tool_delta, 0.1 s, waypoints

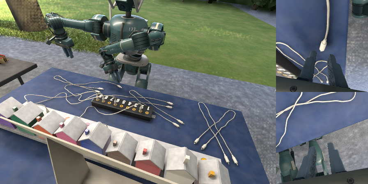R -421 423 890, 8 98 17, -90 -1 44, 24. L -98 550 816, 43 83 -36, 64 0 77, 23. Base. Camera 597, 4 62 79, 100 -7 0

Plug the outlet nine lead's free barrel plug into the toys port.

R500500500 L505499521501500500500 B500499500
